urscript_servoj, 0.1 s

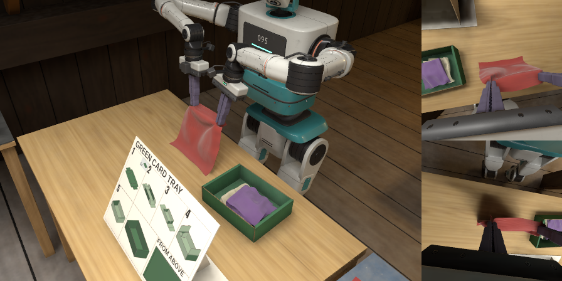R joints 108 52 -104 136 -87 75 -95, 334 -150 185, 10 12 -99, 3 99 12, 2. L joints 104 22 -98 125 -92 75 103, 338 10 186, 16 -13 -98, -4 -99 12, 3. Torso joints 394. Base. Camera 1053 871 920, -50 -64 -59, -79 62 0
servoj([1.8783, 0.9069, -1.8086, 2.3689, -1.5154, 1.3097, -1.6577]) # right
rq_move(250) # right
servoj([1.8188, 0.3758, -1.7174, 2.1847, -1.6039, 1.3074, 1.7936]) # left
rq_move(250) # left
set_torso([0.394])
set_base([0.000, 0.000, 0.0000])

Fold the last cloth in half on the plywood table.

servoj([1.9246, 0.8874, -1.7461, 2.3358, -1.3893, 1.3628, -1.6934]) # right
rq_move(248) # right
servoj([1.8636, 0.3956, -1.6511, 2.1758, -1.4857, 1.3571, 1.7731]) # left
rq_move(248) # left
set_base([0.000, 0.000, -0.0001])
